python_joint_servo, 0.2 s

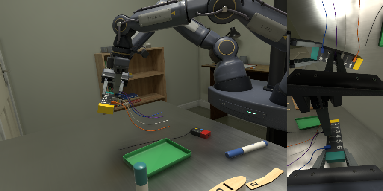R joints 28 42 12 84 41 45 51, 611 -235 122, 45 69 -57, 89 -37 26, 50. L joints -36 72 4 37 -25 71 32, 608 -169 157, 24 -9 -97, 19 98 -5, 8. Torso joints 538. Camera 810 555 329, -38 -89 -27, -91 41 -9
right.servo_j([0.497, 0.732, 0.206, 1.458, 0.720, 0.791, 0.894])
right.gripper.move(0.050)
left.servo_j([-0.631, 1.253, 0.062, 0.639, -0.432, 1.231, 0.562])
left.gripper.move(0.008)
torso.move(0.538)

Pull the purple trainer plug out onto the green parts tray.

right.servo_j([0.491, 0.757, 0.196, 1.425, 0.713, 0.811, 0.914])
right.gripper.move(0.040)
left.servo_j([-0.628, 1.230, 0.062, 0.665, -0.427, 1.229, 0.578])
left.gripper.move(0.000)
